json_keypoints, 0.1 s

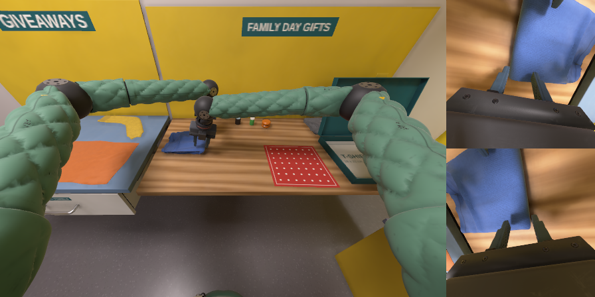R 706 104 52, 17 19 -97, 2 -98 -19, 46. L 835 105 52, -18 19 -97, 2 98 19, 46. Base. Head 0 40. Camera 150 1 503, 76 0 -65, 0 -100 0
{"right": {"points": [685.8, 81.6, 167.9, 705.4, 136.7, 58.1, 706.5, 72.0, 45.6]}, "left": {"points": [856.1, 82.3, 168.0, 835.5, 137.4, 58.3, 834.5, 72.3, 45.8]}, "base": [0.0, 0.0, 0.000], "head": [-0.002, 0.699]}

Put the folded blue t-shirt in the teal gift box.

{"right": {"points": [685.8, 81.1, 163.4, 705.4, 136.2, 53.6, 706.5, 71.5, 41.1]}, "left": {"points": [856.2, 82.8, 164.4, 835.5, 137.9, 54.7, 834.5, 72.9, 42.2]}, "base": [0.0, 0.1, 0.001]}
